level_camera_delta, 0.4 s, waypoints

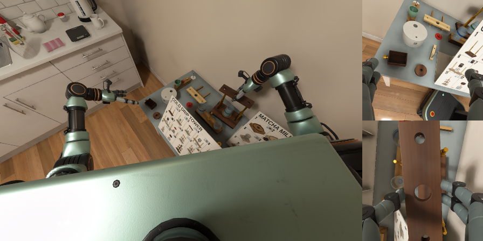R 311 549 413, -17 97 15, 65 0 76, 48, tips 0 -32 145, 12 33 147, -12 33 146. L -299 576 417, 65 67 37, 69 -31 -65, 126, tips 0 75 145, 12 -74 147, -12 -74 147. Base. Camera 828, 0 90 43, 100 0 0

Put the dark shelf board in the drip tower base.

R534507522500504500485t500526491i500477494m500478495 L500500500500500500500 B500500500
